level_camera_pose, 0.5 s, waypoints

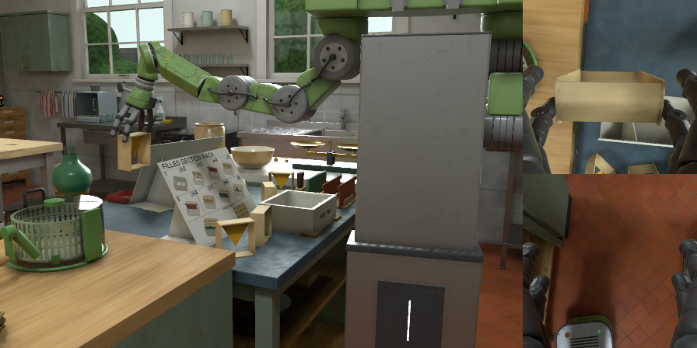R 792 130 1678, 20 82 53, 93 0 -36, 126, tips 18 -74 147, 18 74 147, -18 74 147, -18 -74 147. L -405 169 1600, -31 94 12, 36 0 93, 125, tips 18 71 147, 18 -71 146, -18 -59 149, -18 59 149. Base. Camera 520, 0 18 98, 100 0 0
R698532670520582553593500464126t500500500i500500500m500500500r500500500 L399542650469594512536500593125t500500500i500500500m500500500r500500500 B500500500

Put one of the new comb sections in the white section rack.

L419523659464591522552500586126m500520502r500480502
